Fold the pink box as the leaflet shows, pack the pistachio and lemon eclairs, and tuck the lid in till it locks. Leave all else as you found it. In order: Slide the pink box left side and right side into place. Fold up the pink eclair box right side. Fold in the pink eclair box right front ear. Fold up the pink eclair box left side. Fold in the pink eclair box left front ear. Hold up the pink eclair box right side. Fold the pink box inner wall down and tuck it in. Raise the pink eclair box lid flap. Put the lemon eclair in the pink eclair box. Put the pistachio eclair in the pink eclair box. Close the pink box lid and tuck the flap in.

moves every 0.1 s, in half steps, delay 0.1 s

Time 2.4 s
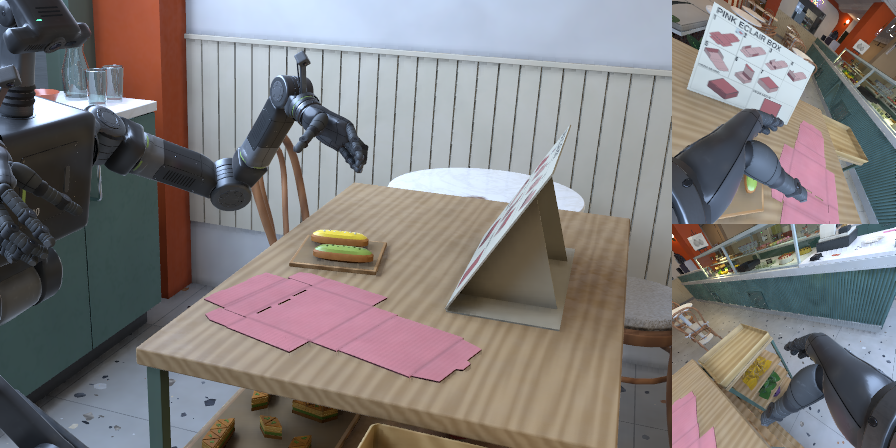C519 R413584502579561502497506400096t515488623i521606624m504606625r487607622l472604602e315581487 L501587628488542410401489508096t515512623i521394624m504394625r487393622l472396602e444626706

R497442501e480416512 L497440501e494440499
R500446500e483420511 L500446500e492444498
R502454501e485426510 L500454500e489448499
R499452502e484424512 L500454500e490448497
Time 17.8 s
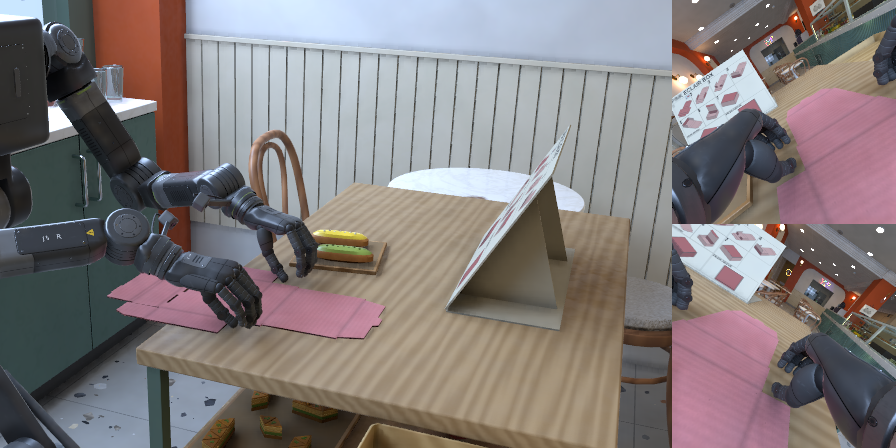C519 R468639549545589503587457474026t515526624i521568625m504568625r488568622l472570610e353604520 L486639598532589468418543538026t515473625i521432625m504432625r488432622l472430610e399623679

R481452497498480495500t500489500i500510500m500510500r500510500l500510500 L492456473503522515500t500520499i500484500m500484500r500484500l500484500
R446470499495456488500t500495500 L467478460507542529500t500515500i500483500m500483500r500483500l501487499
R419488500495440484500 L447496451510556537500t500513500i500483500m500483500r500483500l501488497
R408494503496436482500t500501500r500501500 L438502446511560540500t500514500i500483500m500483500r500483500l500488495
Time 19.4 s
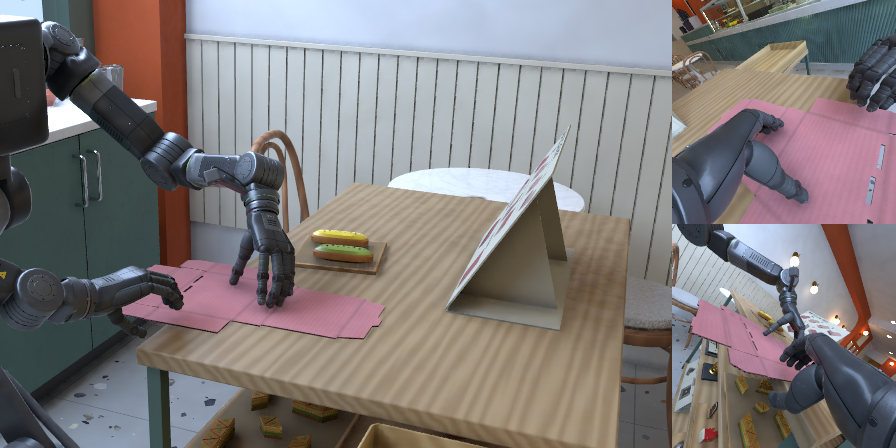C519 R432641553545579542558438553050t515514624i521579625m504579625r488580622l472582610e337577497 L468640580475594476446507584096t516514623i521396625m505394626r488393622l472396602e418607670

Lt498497501
Lr498501500
R502500501 Lm499500500r498501500
R504502502 Lt498497501m499500499
hold
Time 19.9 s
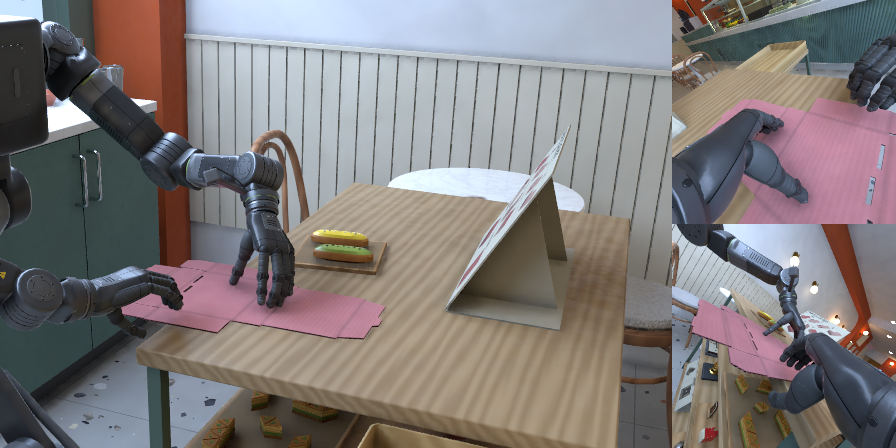C519 R432641552545579542558438553050t515514624i521579625m504579625r488580622l472582610e337577497 L468640580476594477447507584096t516514623i521396625m504394625r488393621l472396602e418607670

Lt498496501
R502498501
Lm501500500r498502501
Lt497495502m501500501
Lr497502501
hold
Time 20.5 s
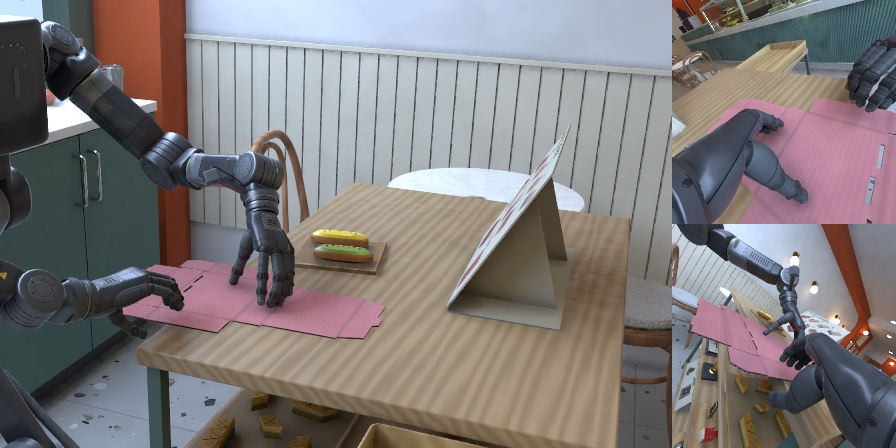C519 R432641553545579542558438553050t515514624i521579625m504579625r488580622l472582610e337577497 L468640580476594477446507584096t516513623i521396625m504393625r488392621l472396602e418608670

R504498509
R511498526 Lr497503501
R516494538501502498500
R520486535502506496500 L498520504503502504500t497495501
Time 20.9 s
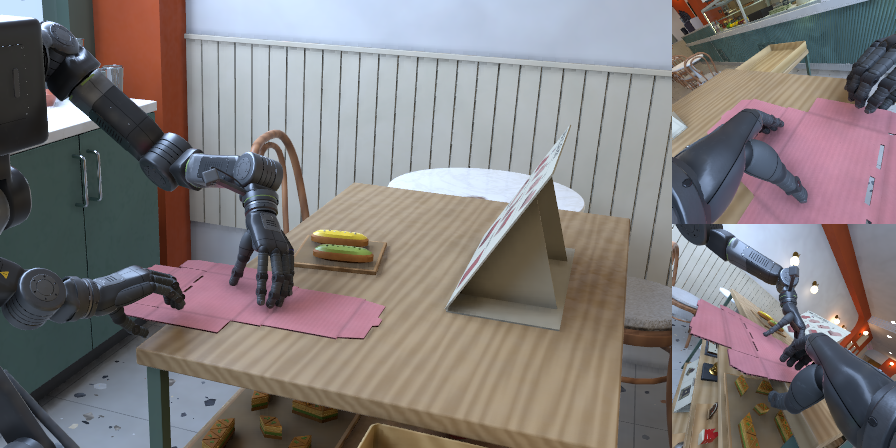C519 R434641556545579542558438553050t515514624i521579625m504579625r488580622l472582610e339579498 L468640580476594476446508584096t515513622i521396625m504393625r488392621l472396602e418608670

R518472526502514496500 Lt495494501r498503501
R517458516502524496500 Lt496494502r498504501
R514452516502532496500 Lt497494502
R512458520502534496500t501506500 Lt496493502
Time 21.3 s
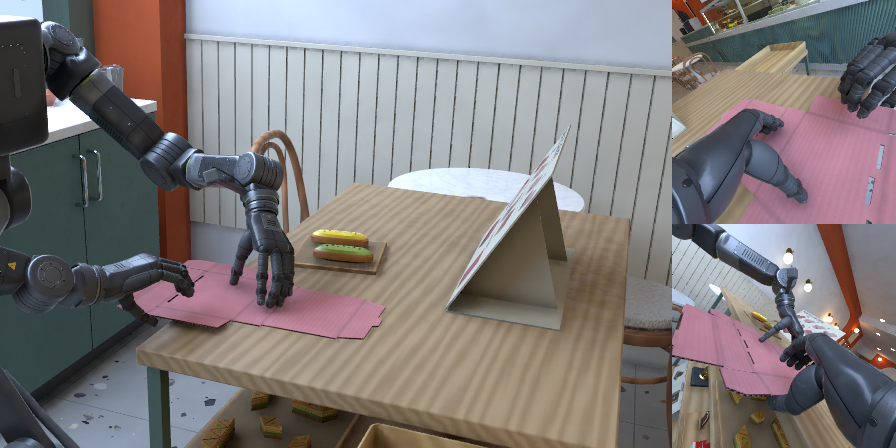C519 R437635559553577536563436544056t514508624i521579625m504579625r488580622l472582610e334584499 L468640580476594477447507584096t515514622i521396625m504394625r487393621l472396602e418607670

R511464526501534498500t502509500
R514472533501538498500t503510500 Lt497492502
R518476539500544500500t503510500e462642602
R518486539500548500500t504510500 Lt498492502
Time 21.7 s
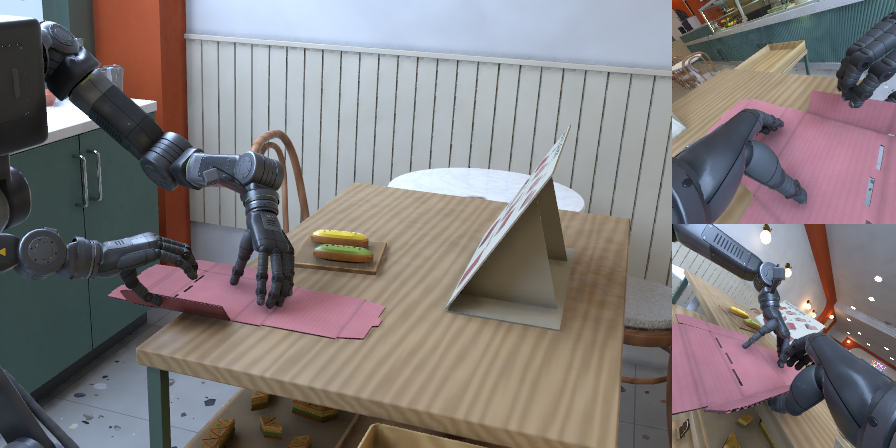C519 R439630564559577525571436530054t512510624i521579625m504579625r488580622l472582610e324606511 L468640580475594477447507585096t514514622i521396625m504393625r487393621l472396602e418607670

R520496538501546498500t505510500
R518506534501542498500 Lt498492502r499505502
R515510531501536498500t506509500
R511510522500528500500 Lt498491502
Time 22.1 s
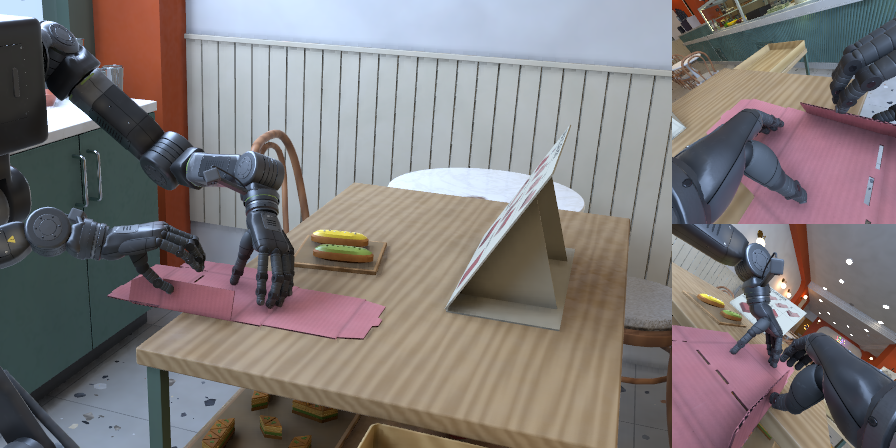C519 R442629570564577505576436506047t512517624i521579625m504579625r488580622l472582610e323626535 L468640580475594477447506585096t514513623i521396625m504393625r487392621l472396602e418607670

R505506512500516500500t507504500
R500498496500516500500 Lt499491502
R494492481501524498500t506500500 Lr499506502
R484492466501526498500t505498500
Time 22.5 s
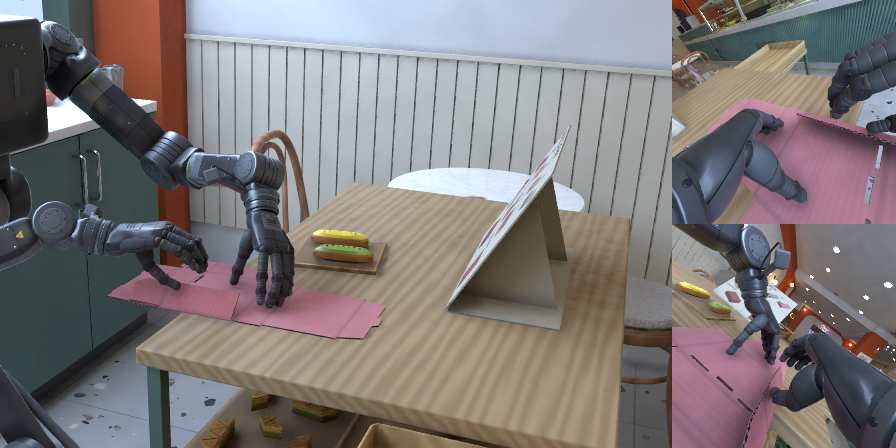C519 R442629569564577496577436496043t517521624i521579625m504579625r488580622l472582610e322630545 L468640580475594477447506585096t515513622i521396625m504393625r487392621l472396602e418607670

R473496454t503496500 Lr499506502
R456504459t502495500 Lr499507502
R437510473t500495500
R436512500t499496500 L496522503
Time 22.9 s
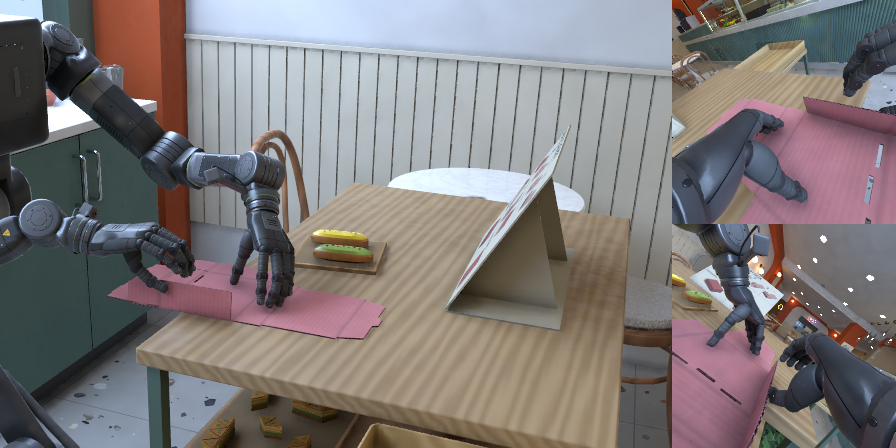C519 R435629562564576492576435491047t519517624i521579625m504579625r488580622l472582610e312630545 L468640580475594477447506585096t515513622i521396625m504393625r488392621l472396602e418607670

R454510523t497498500 Lt498490503m499500500
R484506543t497499500 Lr499508502
R508502557t497500500
R533496554e539516541
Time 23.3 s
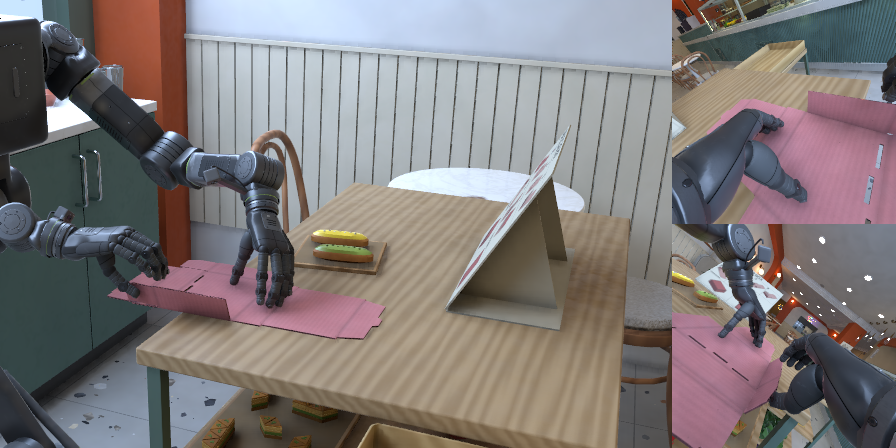C519 R427631567564576492576435491050t515514624i521579625m504579625r488580622l472582610e306632551 L468640580475594477447507585096t515512623i521396625m504393625r487392621l472396602e418607670

R550494542 Lt499491502
R561494521 Lr499509502
R565496501
R560498485t502501501 Lm500501499
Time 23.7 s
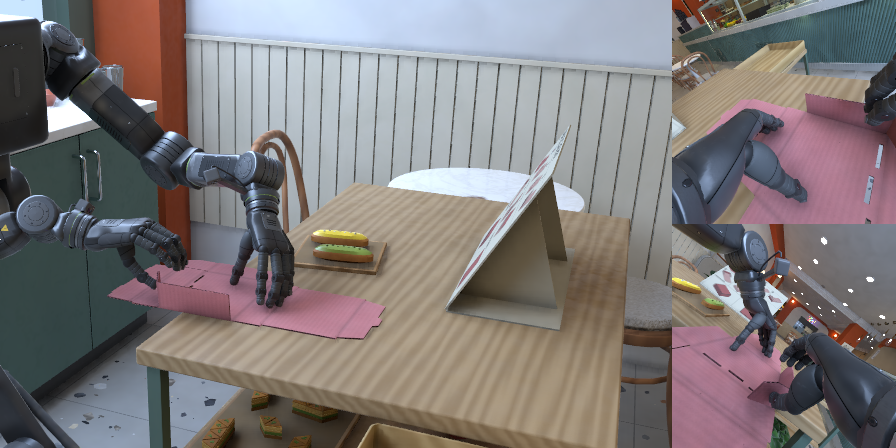C519 R438630573564576492576435491051t514513624i521579625m504579625r488580622l472582610e318633556 L468640580475594477448506585096t515513623i521396625m504393625r487392621l472396602e418607670

R548502474
R523492483
R495476504 Lt499490502m500499500r499509502
R474454518 Lm500499501
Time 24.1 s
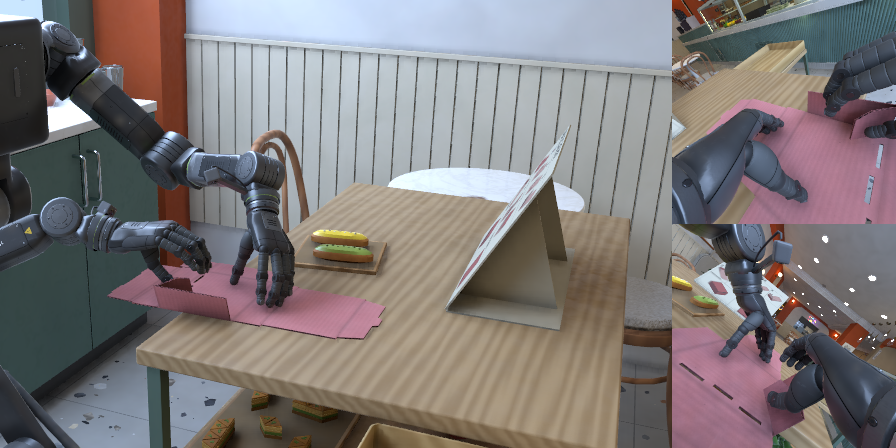C519 R443628571564576492576436491050t516514625i521579625m504579625r488580622l472582610e323633554 L468640580475594477448507585096t515513623i521396625m504394624r487393621l472396602e418607670

R464442512t500501499
R471452503 Lt498490502r499509503
R486476497t499500500 Lt498491501r499510503
Rt499499500 Lt498493501
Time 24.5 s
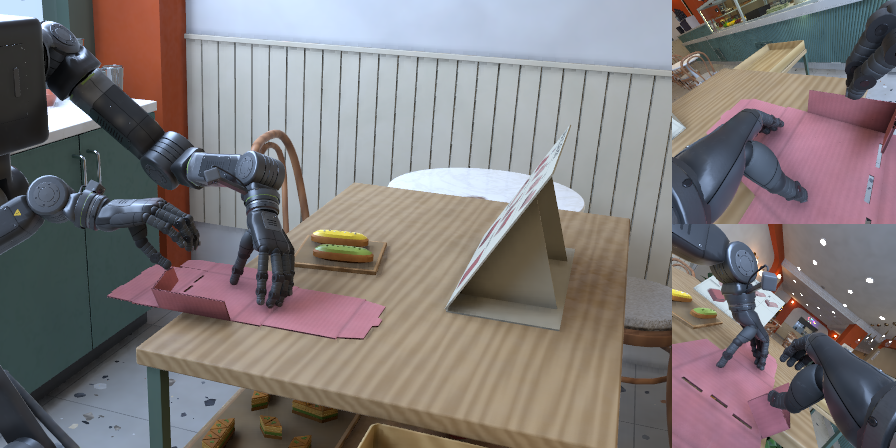C519 R438620573564576492576435491049t516515624i521579625m504579625r488580622l472582610e322633553 L468640580475594477448506585096t515512623i521396625m504393625r488392621l472396602e418607670

Lt497495501
R503500499 Lt497496500
hold
hold
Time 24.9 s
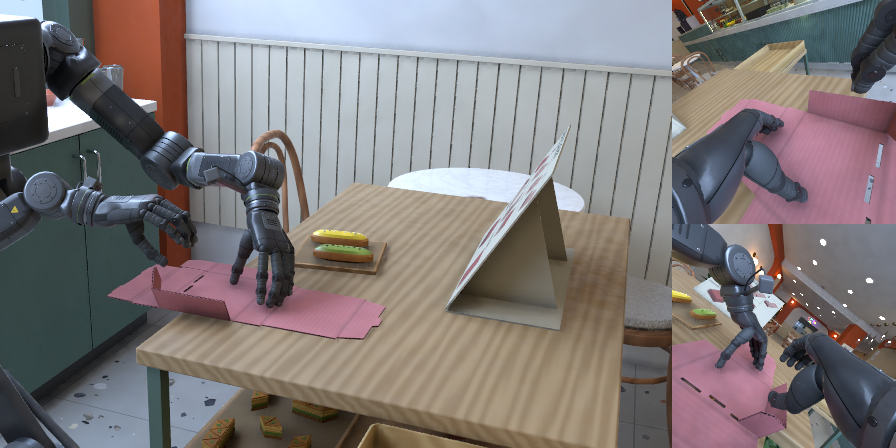C519 R438619573564576492576435491050t515514624i521579625m504579625r488580622l472582610e322633553 L468640580475594477447507585096t515513622i521396625m504393625r488393622l472396602e418607670

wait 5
Lt496494501
hold
R504500500501498503500t500498500i500502500m500502500r500502500l500502500 L496520503t498488504i500502501m500503500r499508501l500501501
R523504499506488514500t500493500i500508500m500508500r500508500l500508499 L499496506t499482503i500508501m500508500r500509500l500505503
R544510498512476529500t500487500i500513500m500513500r500513500l500512498 L500466513t500480503i500512501m500512500r500512500l500508504
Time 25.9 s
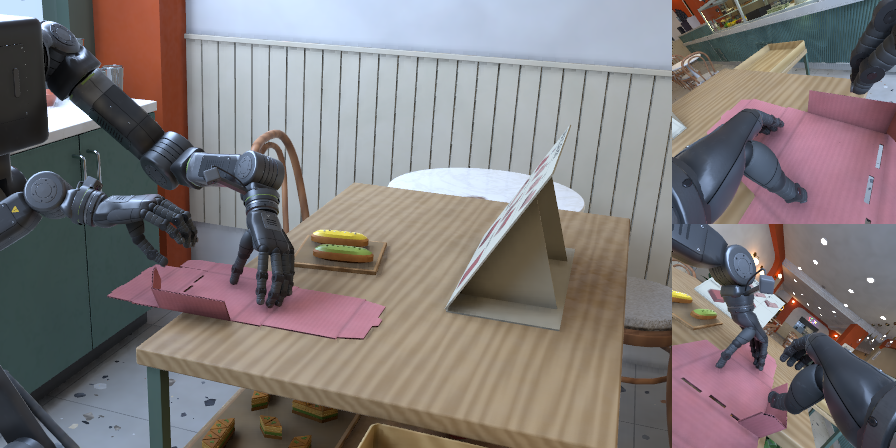C519 R439620573562578495578438492055t515512624i521582625m504582626r488583622l472585609e325632551 L468640581475594478447506585096t515509624i521399626m504397625r488396621l472397603e418607670

R560512498514468537500t500484500i500516500m500516500r500515500l500513496 L498446529493502496500t500485501i500511500m500512500r500512500l500508504
R561512501515466540500t500483499i500517499m500517499r500514500l500512495 L491442543486506488500t500492499i500509499m500512500r500512500l501508504
R558512502516466542500t500486499i500513499m500514500r500511500 L475466573479512475500t500492499i500510499m500512500r500512500l501508503
R557510503516466542500r500508500l500507496 L459482594472516467500t500496500i500510500m500512500r500511500l500511502
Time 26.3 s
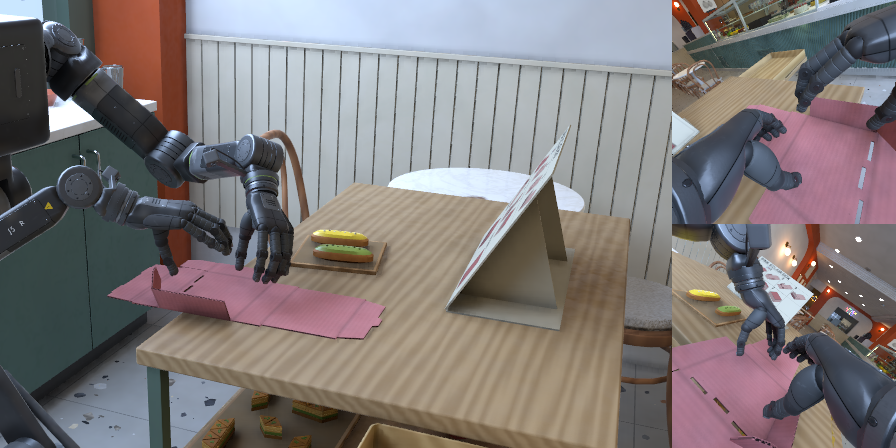C519 R450623573538591514592461506096t515491624i521604625m504603625r487601622l472600605e344622536 L466631588481594472451516586062t515490624i521414625m504413625r488413622l473409609e417609681

R557512503515466540500r500506500l500505497 L454496607466520462500t500496500i500506500m500505500r500505500l500505500
R557514503515466540500 L453500609464522461500t500497500r500503500l500503499
R554518501515466540500l499503498 L454502607465522459500t501481497i500509499m500504499l500502500
R546522502516468538500 L457504602467520460500t500499500i500501500m500502500
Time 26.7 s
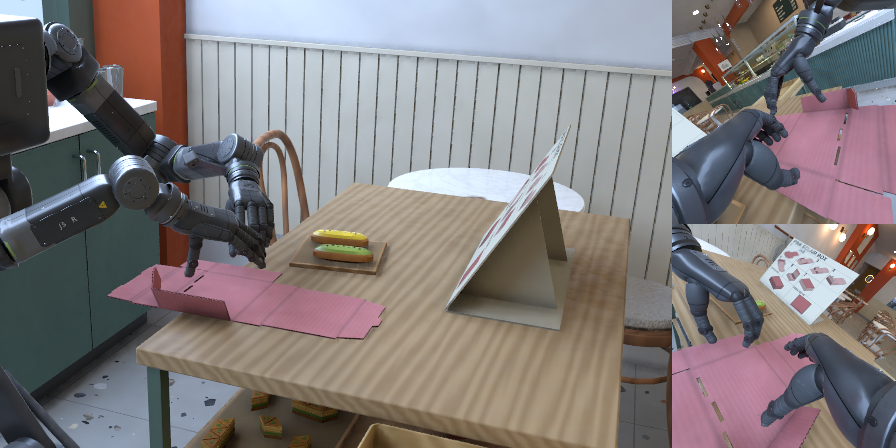C519 R461627574503595530595488528096t515488623i521606624m504606626r487607622l473602604e363609533 L457630611503586450475549583040t515478623i521424625m504421625r488419622l473417609e401616706

R535538503512478524500 L465516579472516467500r500501500
R521554502 L474532552480510478500l500501500
R509562500 L487548520490506490500
R501554498 L493558501
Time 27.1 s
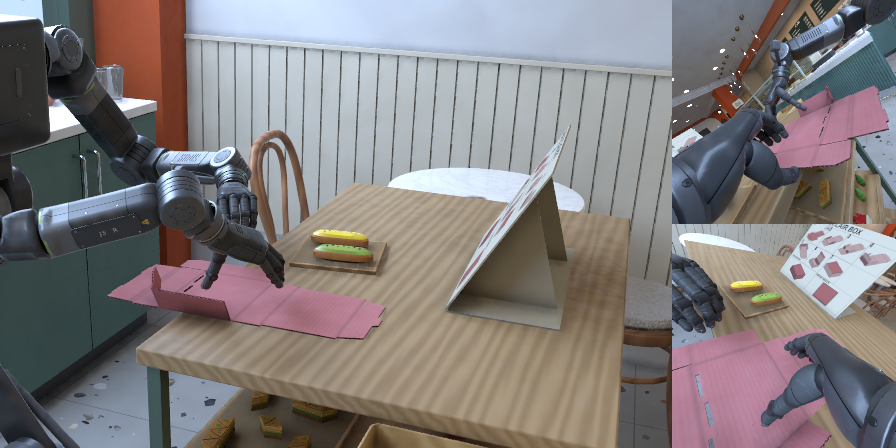C519 R465636575493594534594495534096t515488623i521606624m504606626r487607622l473601604e370605538 L454636620510579439487562578049t515485624i521421625m504421625r488420622l473418609e387620714

R498540499 L498542492
R498530499
R496522498
hold
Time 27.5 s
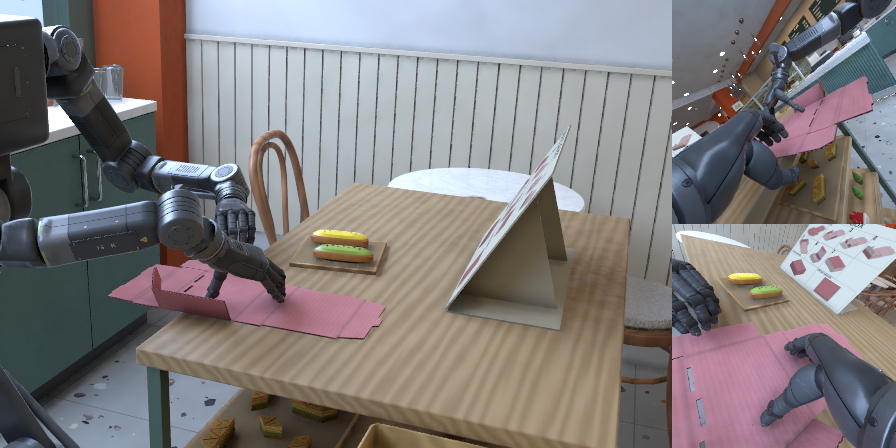C519 R465640575495594534594492534096t516487622i521606624m505606626r489607622l473601604e370606539 L453641619510579439488562578050t515485624i521421625m504421625r488420622l473418609e386622711

R496520500
Rr498500499
hold
Rm498501500
Rt499502501m498501500
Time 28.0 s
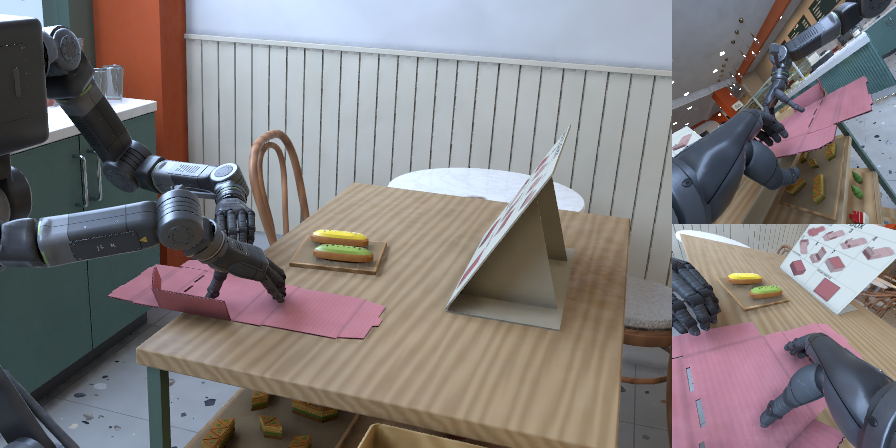C519 R466640575495594534594492534096t516487622i521606624m505606625r488607621l473601604e370606539 L453641619510579439488562578050t515485624i521421625m504421625r488420622l473418609e386622711

Rt499502500m498502500r498500500 L504502497
R495520497500500504500 L505502496
Rt499501499r498500501 L505502496
R496520498t498499499r498500501
Rt498497499
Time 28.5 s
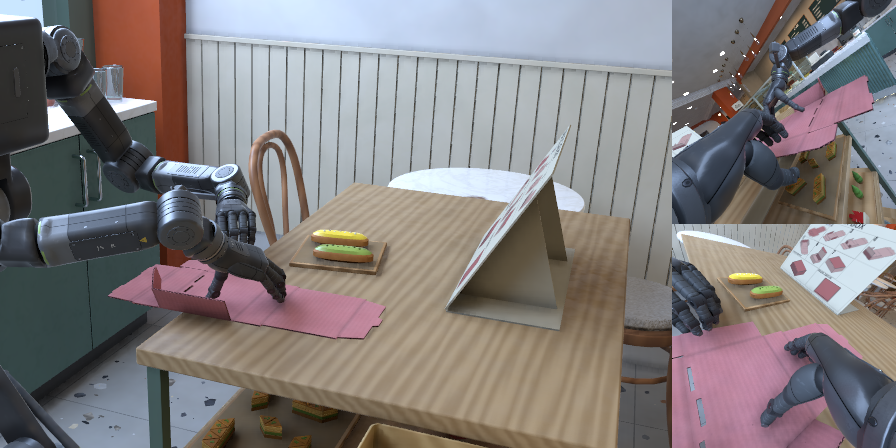C519 R465640575496594534594492534096t516488622i521606624m504607625r488607621l473601604e370607539 L454641619510579439488562578050t515485624i521421625m504421625r488420622l473418609e387622711

hold
hold
L499500481
Rt498498499 L496498464
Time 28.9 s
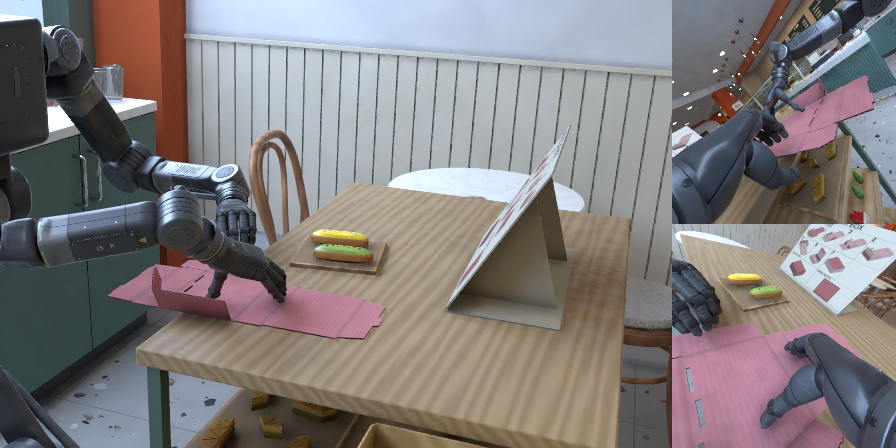C519 R466640575496594534594492534096t515486622i521606624m503607625r488606622l472601604e370607539 L454641618510579439488562578050t515486624i521421625m504421625r488420622l473418609e387622710

Rt497498499 L498490458498496499500
Rm500499500r497501500 L503480465496490498500
L506466476496480500500
Rr497502500 L504456480496472500500
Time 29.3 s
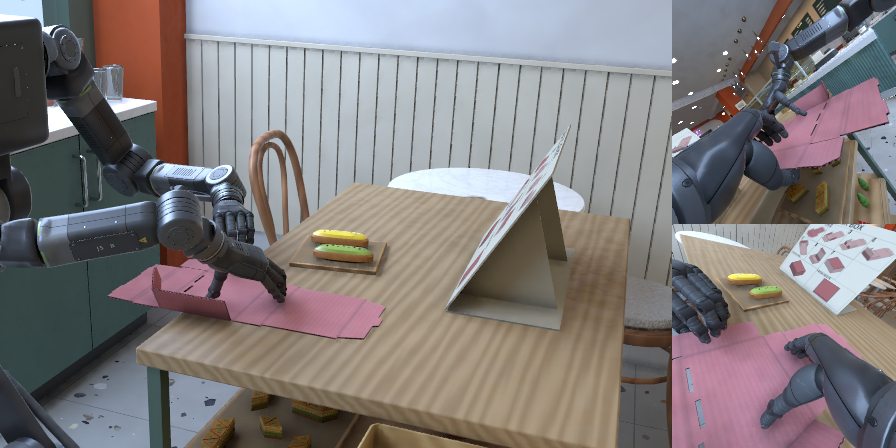C519 R466640575496594534594492533096t515486621i521606624m503607625r488606622l472602604e370607539 L454637611516578439481563575055t514491624i521421625m504421625r488420622l473418609e387623708

L500454475496462498500t501496500e472512497
L495456468498456499500t501493500e453530468
Rm501500500 L491462457498452499500t502491500e428550423
Rr497502500 L489472453498450499500t503490500e407560380
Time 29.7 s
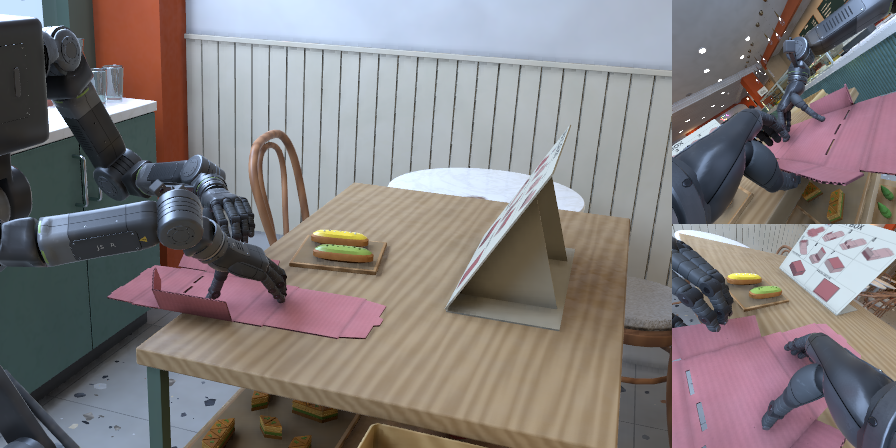C519 R466640575496594534594492533096t513485621i521606624m504607625r488607622l472602604e370606539 L454630606533577445461564566055t513491624i521421625m504421625r488420622l473418609e379628703

Rt500499499 L489488453500450500500t503489500e401550370
Rr497502500 L490500456500452500500t504489500e408532379
Rt501498499 L493508462500460500500t505490500e426516401
Rt502498499 L494512469500468500500e438506421
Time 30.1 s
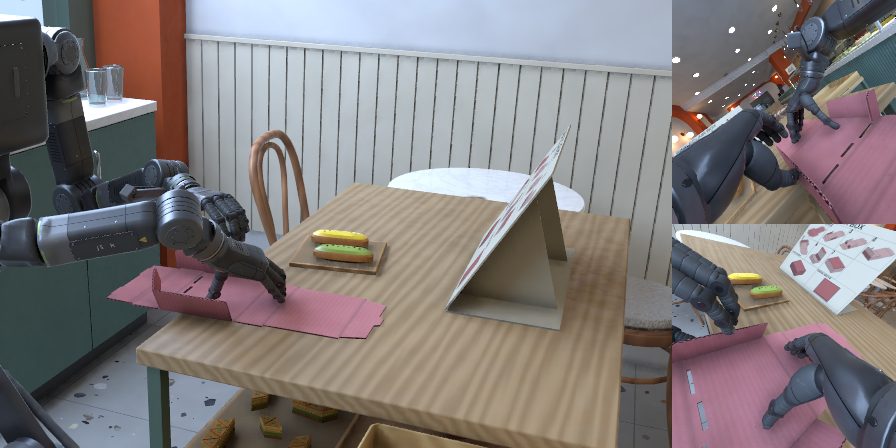C519 R465640575496594534594492534096t513486621i521606624m504607625r488607622l472602604e370606539 L452629600546577456445564554050t512486624i521421625m504421625r488420622l473418609e362635681

L497510480500480500500t506493500e458502451
L500504491500486500500t507495500e477500474
R496520500t502498500 L506500510499482502500t507498500e477500479
L510494528499474502500t506500500e468498474
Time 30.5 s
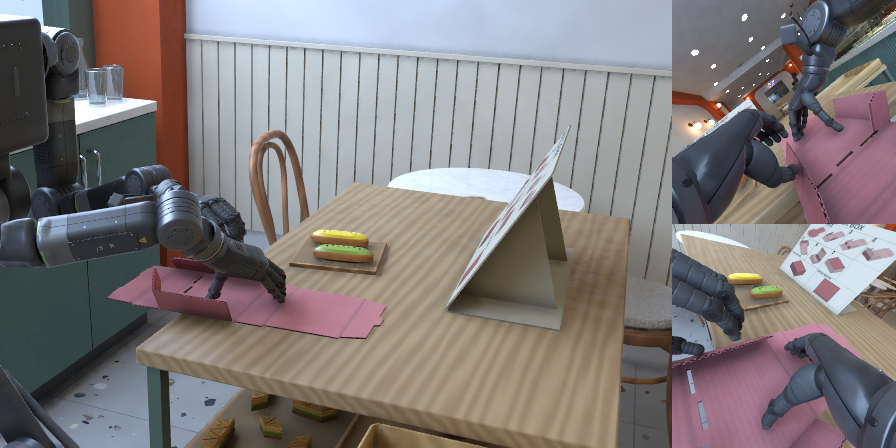C519 R465640575496594534594492534096t514486621i521606624m504607625r488607622l472602603e370607539 L453629599553577463438564545044t516479624i521421625m504421625r488420622l473418609e356635674

L508494545499478502500t505501500e479500509
Rr496501500 L503500558t503503500e504502561
L482508563t501505500e501498596
L460512558t500505500e481492599
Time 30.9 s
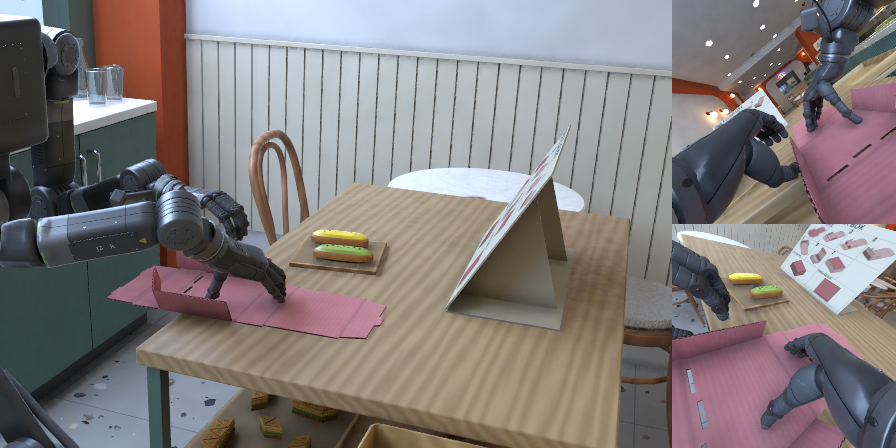C519 R466640575496594534594492534096t515485621i521606624m504607625r488607622l472602603e370606539 L451629610555577467435564540047t519483624i521421625m504421625r488420622l473418609e355635682

Rr496500500 L448514529t497504500e468490569
L451512499t496502500e470494531
L466506466e489500499
L481500447e514504482
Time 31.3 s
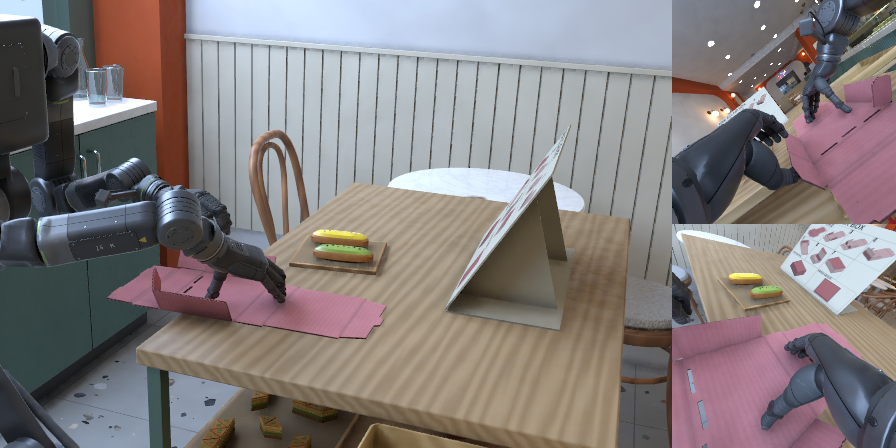C519 R465640575496594534594492534096t514485621i521606624m504607625r487608621l472603603e370606539 L442631609555577467435564540050t514485624i521421625m504421625r488420622l473418609e350634691

Rt502499499 L502496437e544506476
L521494439500500500500e566504478
Rt502498499m499499500 L541494449e586500487
Rt502499500r496499501 L554498463t502500501e596494499
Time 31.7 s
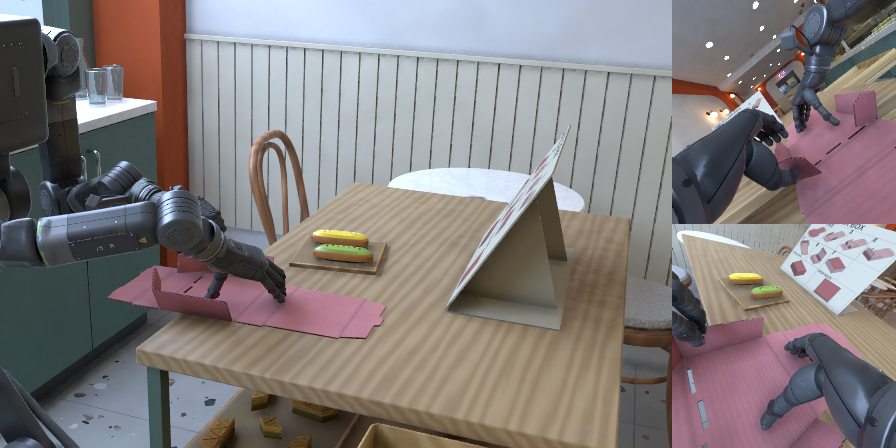C519 R465641575496594534594492534096t515485620i521606624m504607625r487608621l472603603e370607539 L446630598555577467435564540051t514487624i521421625m504421625r488420622l473418609e361635686

Rt501499500 L559500484e589488511
Rm500499501 L549500497t502498500e565488514
L520486501
Rr497499501 L485470499
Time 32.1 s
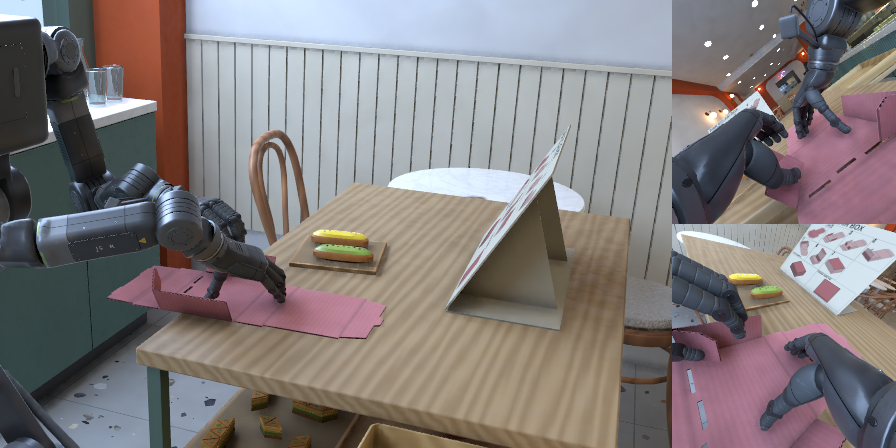C519 R466640575496594534594491534096t516484620i521606624m504606625r487607622l472603603e369607539 L453628597555577467435564540050t516486624i521421625m504421625r488420622l473418609e374633688

L466450504
L467444514t499499500e489502499
Rt500499500m500499500 L481458515t499500500e491502500
Rr496498500
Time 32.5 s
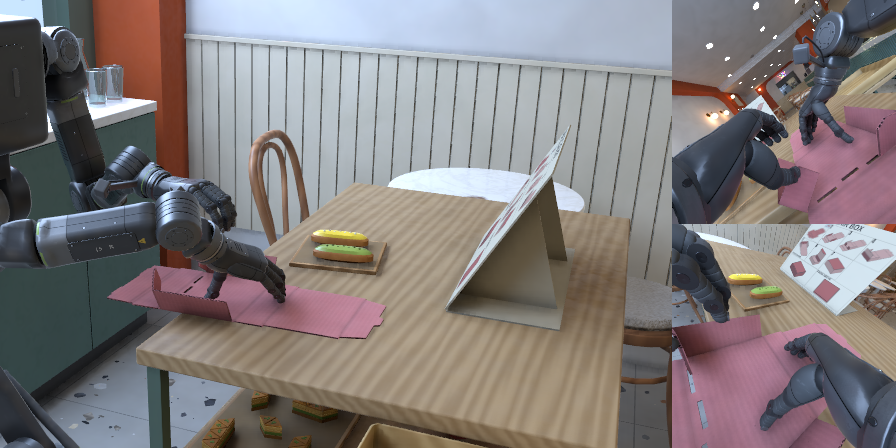C519 R465640575496594534594491534096t516484621i521606624m504607625r488608622l472603603e369607539 L447620599555576467435564540049t516485624i521421625m504421625r488420622l473418609e372633688

Rt499500500
hold
hold
hold
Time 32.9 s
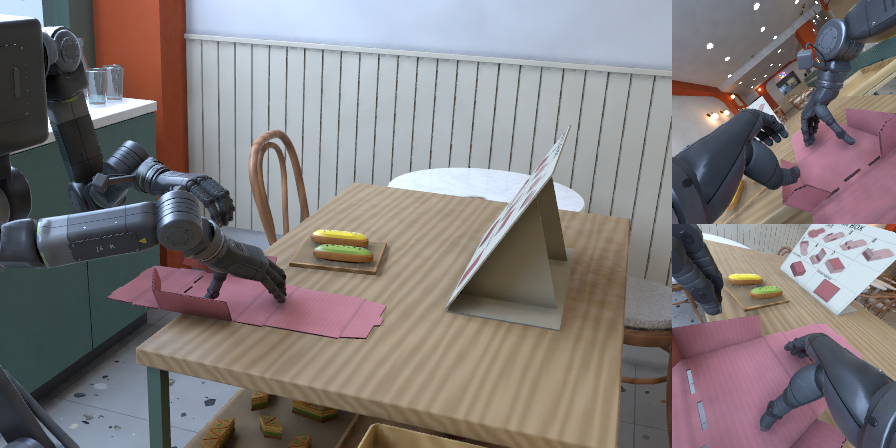C519 R465640575496594534594491534096t515484620i521606624m504606625r487607621l472603603e369607539 L447619599555577467435564540050t516485624i521421625m504421625r488420622l473418609e372633688

R496514500 L505500503i500499500
R497484501 L521498516t499505500i500495500m500495500r500495500l500496500
R496452503499498506500t499500500r497498501 L538498531i500495500
R495428497495492504500t500501500 L548498542500502500500i500496500l500496500
